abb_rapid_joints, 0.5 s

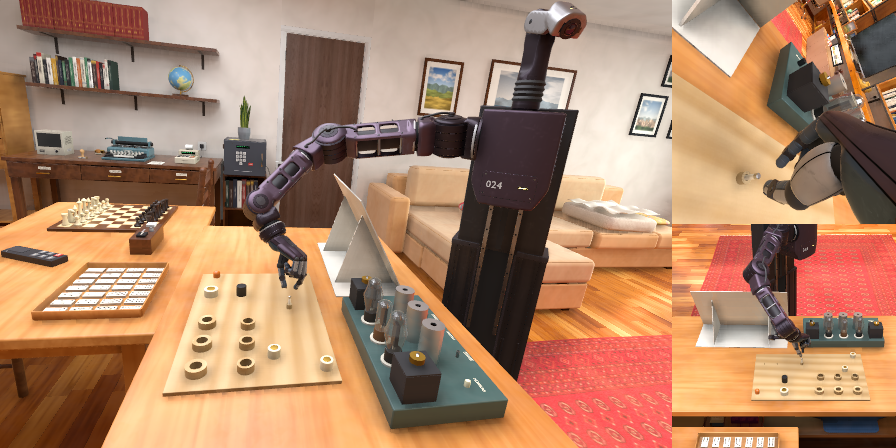R joints 77 69 -115 62 146 -69 -145, 417 -417 871, 24 9 -97, -33 94 0, 7, tips 13 25 105, 13 53 105, 5 36 62, -8 33 55, -18 33 50. Torso joints 726. Base. Camera 1074 27 1259, -85 -44 -28, -48 88 8
MoveAbsJ [77.3,69.0,-115.4,62.2,146.3,-69.4,-145.2], vmax, fine, tool0;
g_MoveTo 7.1;
Set_thumb [12.9,25.0,104.7];
Set_index [13.1,53.2,104.9];
Set_middle [4.8,36.2,62.0];
Set_ring [-8.5,33.3,55.2];
Set_little [-17.9,32.5,49.7];
Set_torso [725.6];
Set_base [0.0,0.0,0.0];

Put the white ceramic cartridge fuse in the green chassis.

MoveAbsJ [73.5,67.5,-114.0,59.7,147.7,-68.2,-147.1], vmax, fine, tool0;
g_MoveTo 7.7;
Set_thumb [12.4,24.4,104.2];
Set_index [13.0,53.6,105.0];
Set_middle [4.8,36.2,61.9];
Set_ring [-8.5,33.4,55.0];
Set_little [-17.7,32.5,49.8];
Set_torso [724.4];
Set_base [0.0,0.1,0.0];
